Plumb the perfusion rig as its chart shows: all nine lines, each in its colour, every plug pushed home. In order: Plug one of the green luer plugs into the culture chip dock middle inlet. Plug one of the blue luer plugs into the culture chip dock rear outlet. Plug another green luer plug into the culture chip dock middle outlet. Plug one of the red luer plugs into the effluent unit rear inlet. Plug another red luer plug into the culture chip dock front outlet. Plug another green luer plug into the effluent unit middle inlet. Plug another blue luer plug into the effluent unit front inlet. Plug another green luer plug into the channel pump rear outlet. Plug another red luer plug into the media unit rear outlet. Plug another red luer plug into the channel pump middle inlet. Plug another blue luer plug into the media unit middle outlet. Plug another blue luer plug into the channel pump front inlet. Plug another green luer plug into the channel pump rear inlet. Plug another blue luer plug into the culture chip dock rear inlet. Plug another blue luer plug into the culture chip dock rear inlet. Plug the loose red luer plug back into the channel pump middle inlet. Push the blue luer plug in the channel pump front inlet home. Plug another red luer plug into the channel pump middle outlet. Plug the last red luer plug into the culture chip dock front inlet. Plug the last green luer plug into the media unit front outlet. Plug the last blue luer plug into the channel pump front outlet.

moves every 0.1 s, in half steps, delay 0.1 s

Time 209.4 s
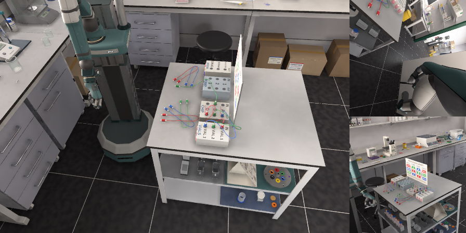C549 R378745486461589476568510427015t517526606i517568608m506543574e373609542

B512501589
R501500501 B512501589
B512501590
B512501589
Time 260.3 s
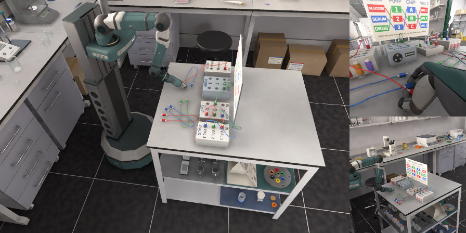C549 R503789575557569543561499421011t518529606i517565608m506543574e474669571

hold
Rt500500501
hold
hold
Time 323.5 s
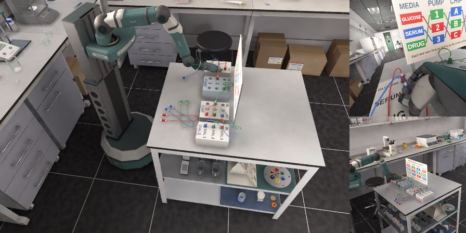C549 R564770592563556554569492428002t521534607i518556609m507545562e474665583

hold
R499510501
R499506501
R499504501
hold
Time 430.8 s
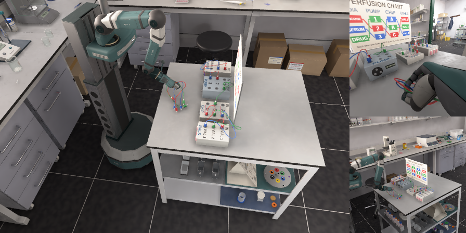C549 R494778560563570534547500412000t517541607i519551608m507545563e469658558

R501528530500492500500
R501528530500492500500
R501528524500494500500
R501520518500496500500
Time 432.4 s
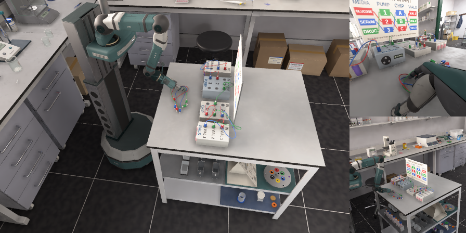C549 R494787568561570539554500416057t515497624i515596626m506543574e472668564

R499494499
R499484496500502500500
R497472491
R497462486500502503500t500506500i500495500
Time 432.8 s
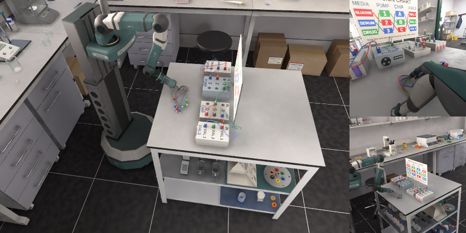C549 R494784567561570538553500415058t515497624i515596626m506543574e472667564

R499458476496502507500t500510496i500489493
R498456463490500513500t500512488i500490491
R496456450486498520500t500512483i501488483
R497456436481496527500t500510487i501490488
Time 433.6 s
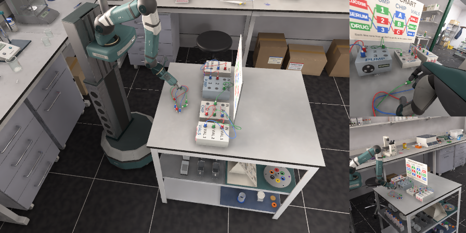C549 R492768547538589525557499418029t516517609i516578611m506544573e459637554

R498494432478482524500t501508498i501493497m500500501
R499500434478480524500t501501499i501496499
R498504435478478524500
R498506435480478522500t500499500
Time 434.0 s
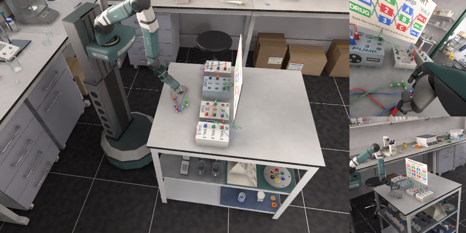C549 R492768533519597514568497427016t517524606i517568608m506543574e452631549

R499504436481478521500t499499500
R499504442483478520500t500502499i500497499m500500499
R499504456486482514500t500501500i500499500m500501500
R498502472491488508500t500503499i500497499m500500499
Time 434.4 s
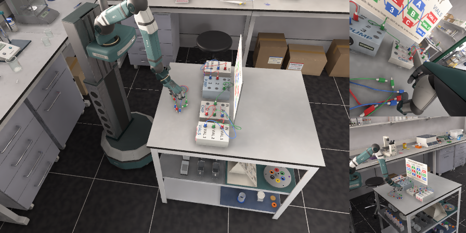C549 R491769520503600503579500439015t517524606i517566607m506543574e449630544

R497500486t500502500i499502500m500500501
R499500493499498501500
Rt500500501
R500500500
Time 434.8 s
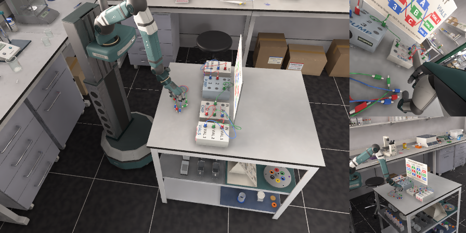C549 R491769517500600500582500442014t517527606i517568607m506544574e448631543

Ri500499500
R503494503i500499500
R507488507500496500500
R517484517497490503500
R527484524494482503500
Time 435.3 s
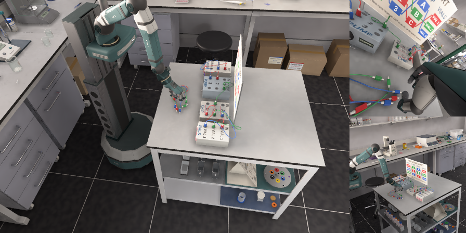C549 R492768518500600500583500444014t517526607i517567608m506544575e448630543

R534492532490476504500
R536504534487472504500
R536516534487470504500
R534524534486470505500
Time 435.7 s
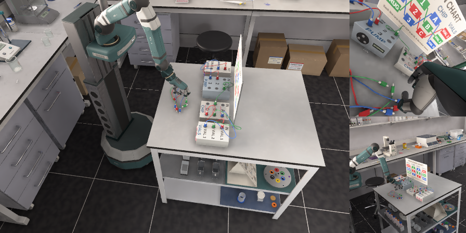C549 R498767524498600492591499459014t517526607i517567608m506544575e451629548

R531534531486470505500
R525544529486472505500
R518550521487476504500
R513548516489480503500
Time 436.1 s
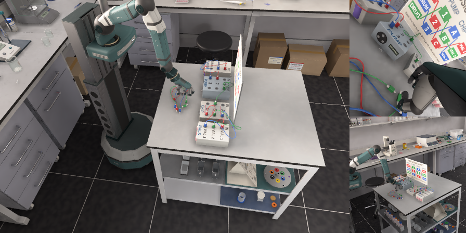C549 R504775530496598481598500480014t517526607i517567608m506544575e457636551

R507536510493488501500
R504522504497494500500
R501512501
hold
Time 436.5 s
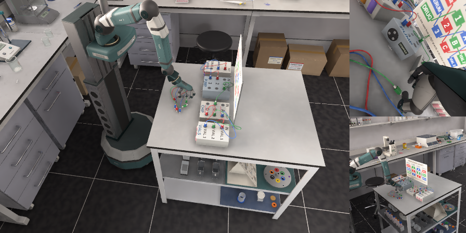C549 R505781531497597476599500487014t517526607i517567608m506544575e461643551

hold
hold
R500502500496494499500
R500504500490488498500
R500508503484482498500
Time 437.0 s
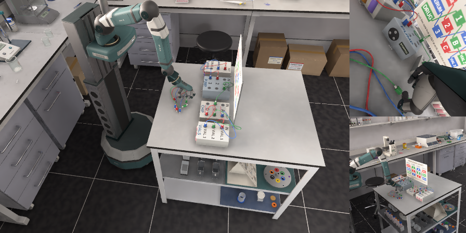C549 R505782531497597475599500489014t517526607i517567608m506544575e461644551

R500512503480478500500
R499514501477476500500
R500514500477476500500
R500514500479478498500
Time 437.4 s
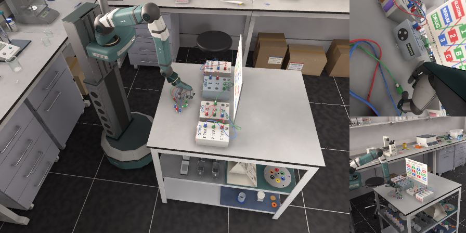C549 R505784531502593463600499504014t517526607i517567608m506544575e463647552

R499516501480482500500
R500518500487488498500
R500520500494494500500
R500518500497498500500
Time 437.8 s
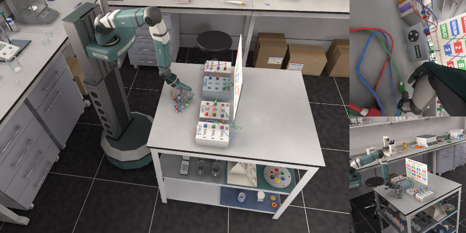C549 R506787531509587451599500517014t517526607i517567608m506544575e465652552

R500514500
hold
R500502500
Rt501505500i501495500
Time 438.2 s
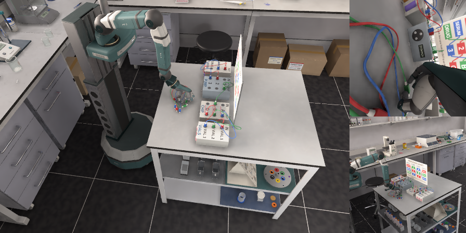C549 R506790530509586451598500518014t517526607i517567608m506544575e465655551

hold
Ri501495500
Ri500495500
Rt500502499i500495500
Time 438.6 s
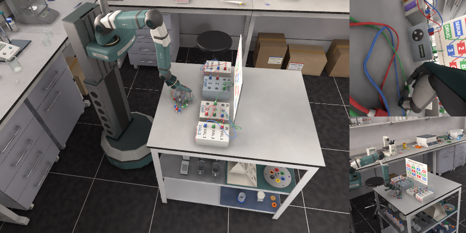C549 R506790530509586451598500518007t518531607i518563608m506544575e465655551

Rt500502500i500495500
Rt500503500i501495500
Rt500501500i500499500
Rt500506497i501494497m500500498
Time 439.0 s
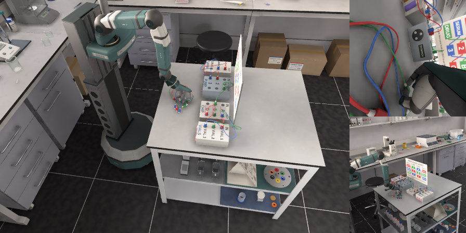C549 R506790530509586451598500518003t518533607i519557608m506544575e465655551

Rt501513493i502488493m500500497
Rt502517490i503484490m500500497
Rt502517490m500500497
Ri503484490m500500497
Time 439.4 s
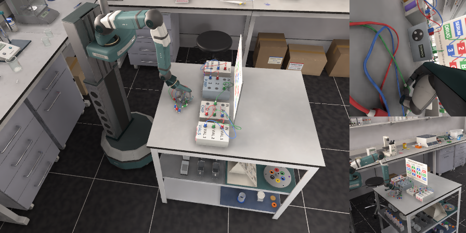C549 R506790530509586451598500518001t517534607i519556608m506544572e465655551

Rt502517490m500500497
Rm500500497
R500498500
R500488500501502499500m500500497
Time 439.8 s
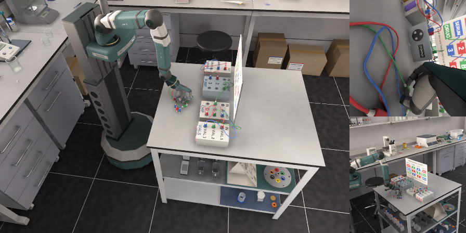C549 R506790530509586451598500518001t517534607i519556608m506544568e465655551

R500472500503504497500
R500452500510512493500i503483489m500500497
R500436497516518490500
R499428496520524486500
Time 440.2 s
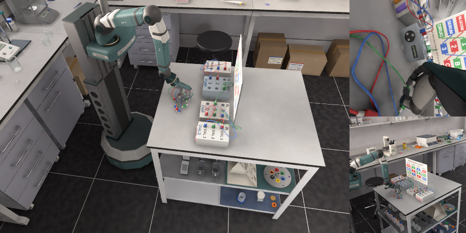C549 R506783531509588454599496512001t517534607i519556608m506544564e464650552

R499428496521526485500m500501499
R497430494521528482500
R497430494521528482500
R496428496523526483500
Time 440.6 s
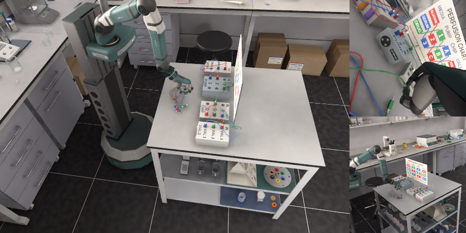C549 R505768530513593466598484491002t517534607i518556608m506545563e458637553

R496428496523526483500
R497430494524526482500
R497430494523526480500
R497428494523526480500
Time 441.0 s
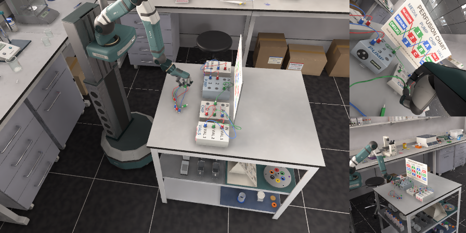C549 R505753530520596480592475469002t517534607i518556608m506545563e451625554

R496428496524526482500
R493430496524524482500
R492430497523524480500
R489432497523524480500
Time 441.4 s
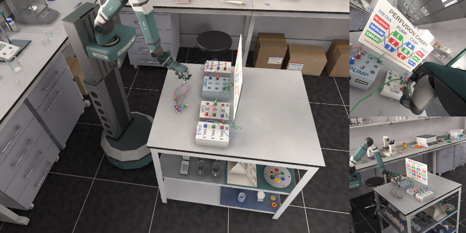C549 R505738530530595492580470449002t517534607i518556608m506545563e441614558

R487432498523524480500
R487430498524524479500
R487430498524524479500
R487432498524522479500
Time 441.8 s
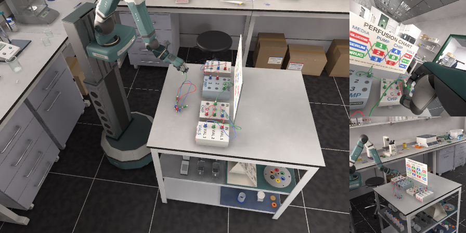C549 R503723530544590502565470431002t517534607i518556608m506545563e431605562

R487432498524522479500
R484432498526522481500
R484430498524522479500
R486430500524520479500
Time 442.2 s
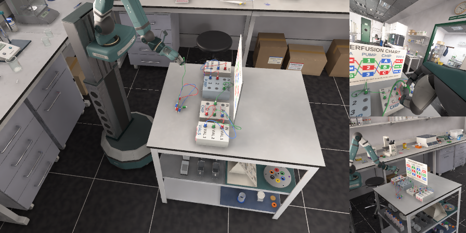C549 R500709530557582509549475416002t517534607i518556608m506545563e419598568

R487432501526520478500
R489432500526520478500
R487430498526520478500
R486426500524518479500
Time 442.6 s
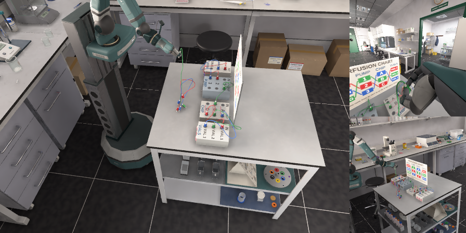C549 R498693530571569514532485407002t517534607i518556608m506545563e406593574

R486428500521516479500
R489442500516512485500
R494462500510508490500
R499482499506504494500
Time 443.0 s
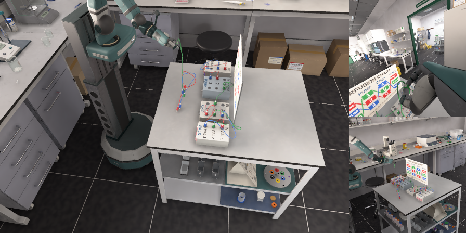C549 R496680530581557515521495402002t517534607i518556608m506545563e393591582

R500494500
hold
hold
hold
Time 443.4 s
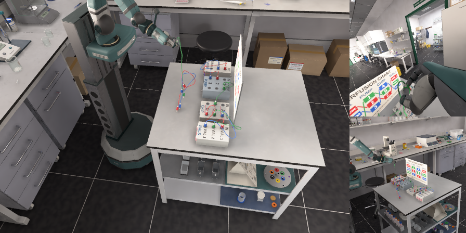C549 R496678530582556515520497402002t517534607i518556608m506545563e391591583

hold
hold
hold
hold
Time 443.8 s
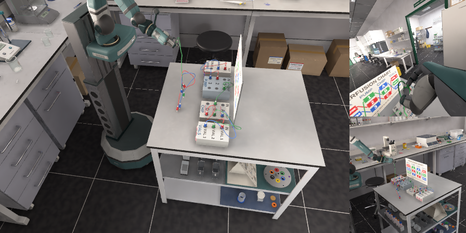C549 R496678530582556515520497402002t517534607i518556608m506545563e391591583

hold
R501490499
R503478500
R507460502500498500500
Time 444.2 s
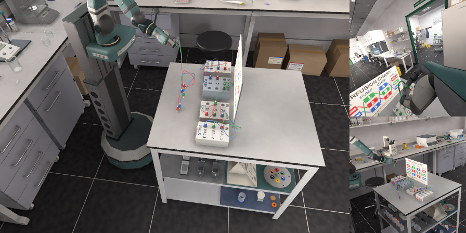C549 R496677530582556515520497402002t517534607i518556608m506545563e391591583

R508448503
R510438502
R511434503500498500500
R511434503
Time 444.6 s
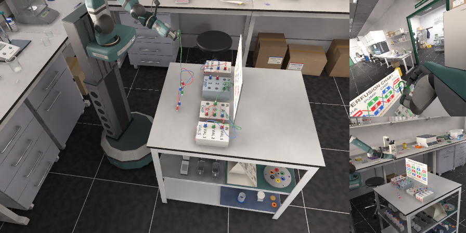C549 R498666531582556516521497402002t517534607i518556608m506545563e385592587

R511434503500498500500
R511436503500498500500
R511440503
R508454503500498500500
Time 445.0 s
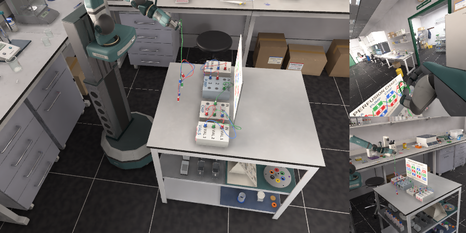C549 R500653531581556517522497403002t517534607i518556608m506545563e379592590

R504470501
R503486500
hold
R500500500
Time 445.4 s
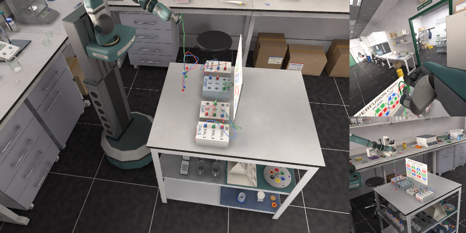C549 R501647531581556517523497403002t517534607i518556608m506545563e377593591

Rt501517489
hold
hold
hold
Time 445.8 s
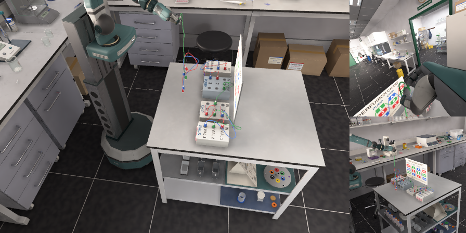C549 R501647531581556517523497403002t516534607i518556609m506545563e377593591

hold
hold
hold
hold
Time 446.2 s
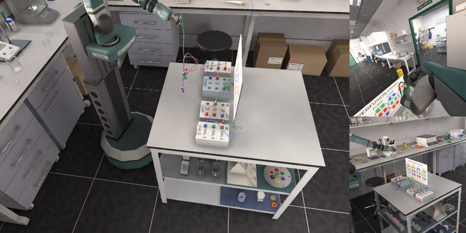C549 R501647531581556517523497403002t516534607i518556609m506545563e377593591

hold
hold
hold
hold
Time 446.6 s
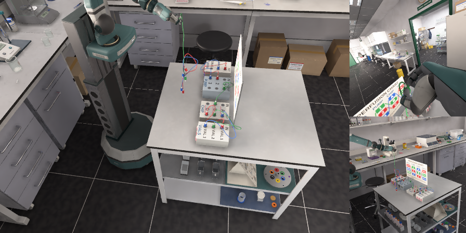C549 R501647531581556517523497403002t516534607i518556609m506545563e377593591

hold
hold
hold
hold
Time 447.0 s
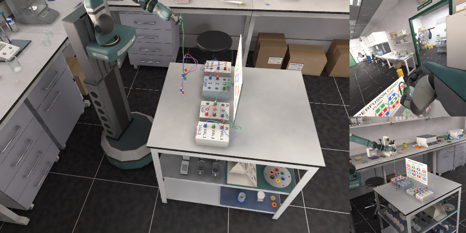C549 R501647531581556517523497403002t516534607i518556609m506545563e377593591

hold
hold
hold
hold
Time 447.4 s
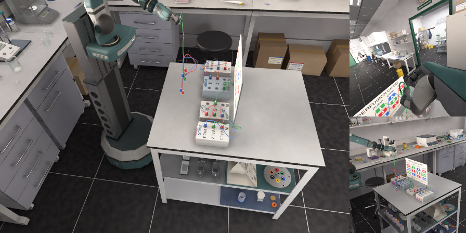C549 R501647531581556517523497403002t516534607i518556609m506545563e377593591

hold
hold
hold
hold
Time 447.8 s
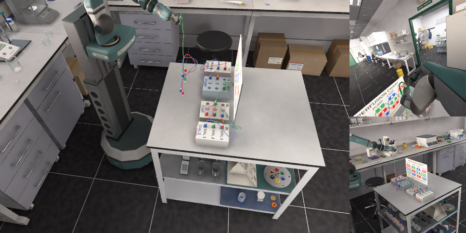C549 R501647531581556517523497403002t516534607i518556609m506545563e377593591

hold
hold
hold
hold
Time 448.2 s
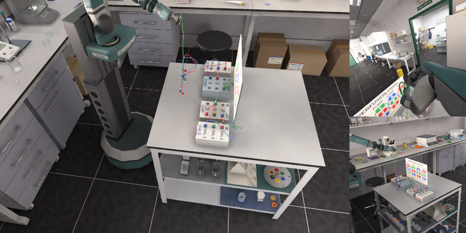C549 R501647531581556517523497403002t516534607i518556609m506545563e377593591

hold
hold
hold
hold
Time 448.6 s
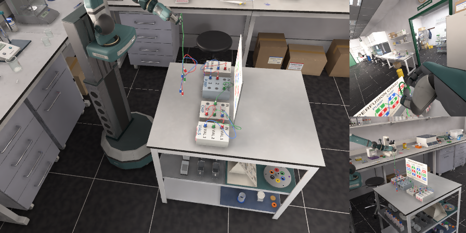C549 R501647531581556517523497403002t516534607i518556609m506545563e377593591

hold
hold
hold
hold
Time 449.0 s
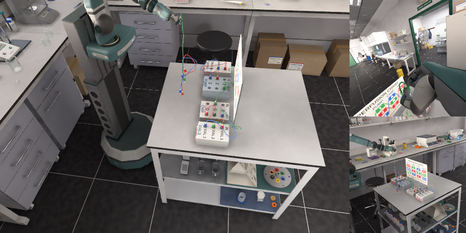C549 R501647531581556517523497403002t516534607i518556609m506545563e377593591

R499500499
R494506491500502503500
R489512483501504507500
R481522469501506513500
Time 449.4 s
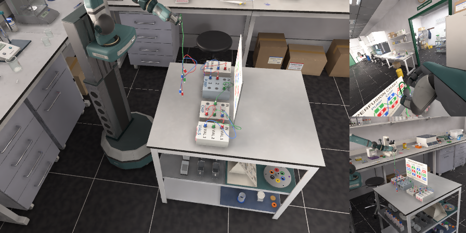C549 R500648530581557517522497403002t516534607i518556609m506545563e378592591

R472530457501508518500
R468536450503508523500
R467538446504510521500
R464540443505510523500
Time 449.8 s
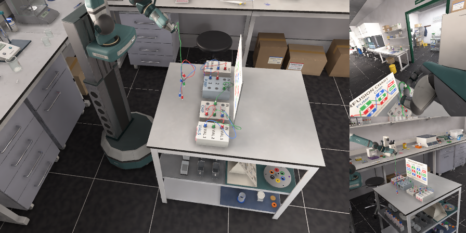C549 R495655522573567514517501402002t516534607i518556609m506545563e380592591

R462540444505510523500
R464540443505508523500
R464542446507508521500
R468542456505506517500
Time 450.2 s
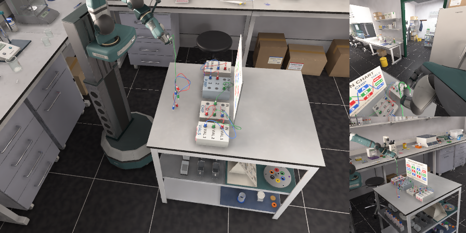C549 R487664511563577513510508401002t516534607i518556609m506545563e386591587

R476544473504502513500
R487546496503498509500
R496548513501496504500
R501550524500496500500
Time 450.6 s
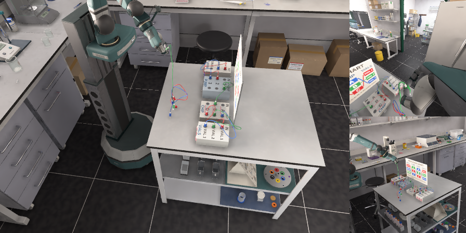C549 R483673507556581514509511401002t516534607i518556609m506545563e390591583

R504550530500494500500
R505548531500494500500
R507548533500494500500
R507548533500492500500
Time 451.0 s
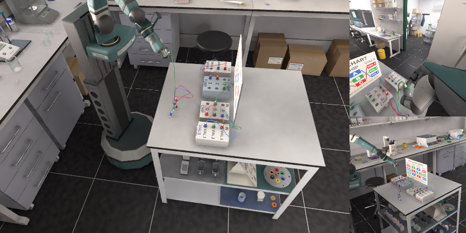C549 R484684513556581517513511401002t516534607i518556609m506545563e392591582

R507548535500492500500
R508544540500492500500
R509542541500492500500
R511540543500490500500
